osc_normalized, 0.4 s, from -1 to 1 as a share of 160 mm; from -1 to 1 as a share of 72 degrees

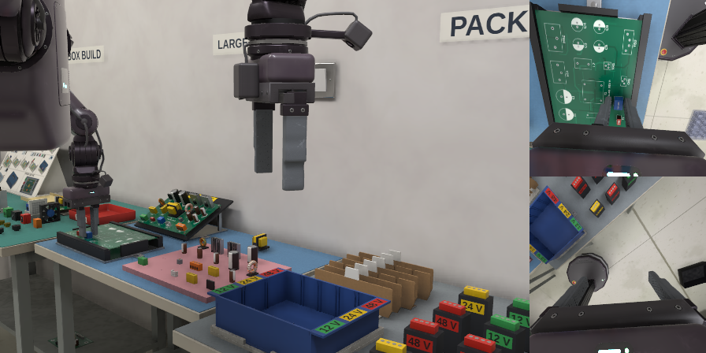R 389 -423 323, 0 0 -100, 0 -100 0, 110. L 127 491 38, 0 0 -100, -84 -54 0, 23. Base. Camera 230 -999 409, 24 96 -16, 97 -24 0

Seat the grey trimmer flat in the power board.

[-0.002, -0.001, 0.000, 0.000, 0.000, 0.000, -1.00, 0.185, -0.193, 0.133, -0.001, 0.001, 0.178, 0.59, 0.000, 0.000, 0.000]
